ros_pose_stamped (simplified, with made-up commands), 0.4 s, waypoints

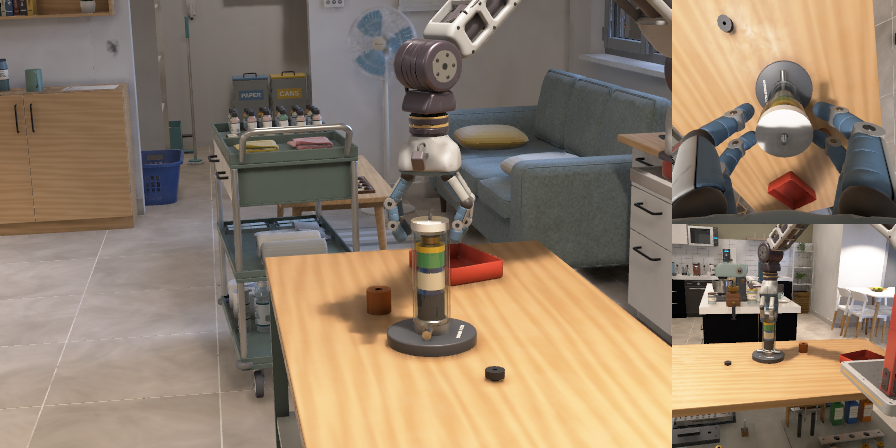R 792 308 179, 0 0 -100, 93 -37 0, 65, tips 19 -40 146, 18 40 147, -18 40 146, -18 -40 146. Camera 1114 1885 572, -11 -97 -23, -99 12 -3
pose: {position: {x: 0.7921, y: 0.3083, z: 0.1791}, orientation: {x: -0.827, y: -0.563, z: 0.000, w: 0.000}}
gripper: {position: 0.0648}
thumb: {thumb_x: 0.0189, thumb_y: -0.0403, thumb_z: 0.1464}
index: {index_x: 0.0184, index_y: 0.0405, index_z: 0.1466}
middle: {middle_x: -0.0184, middle_y: 0.0404, middle_z: 0.1465}
ring: {ring_x: -0.0184, ring_y: -0.0404, ring_z: 0.1465}

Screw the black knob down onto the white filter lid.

pose: {position: {x: 0.7909, y: 0.3121, z: 0.2325}, orientation: {x: -0.822, y: -0.570, z: 0.000, w: 0.000}}
gripper: {position: 0.0639}
index: {index_x: 0.0184, index_y: 0.0395, index_z: 0.1466}
middle: {middle_x: -0.0184, middle_y: 0.0399, middle_z: 0.1465}
ring: {ring_x: -0.0184, ring_y: -0.0403, ring_z: 0.1465}
